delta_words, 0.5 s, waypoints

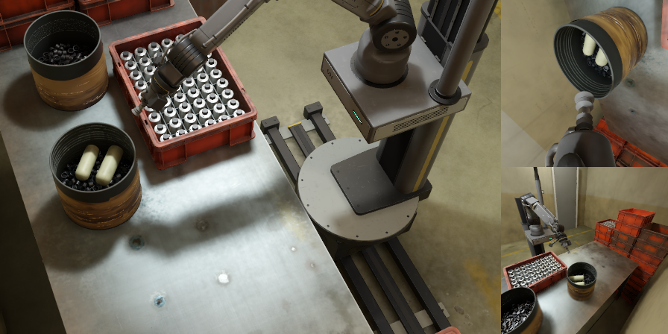R -218 1451 1107, -64 71 -29, 68 70 21, 40. Base. Camera 1734, 4 83 55, 100 -4 0

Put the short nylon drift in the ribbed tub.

R right 2 up 1 away 1 tipaway 0 B500500500
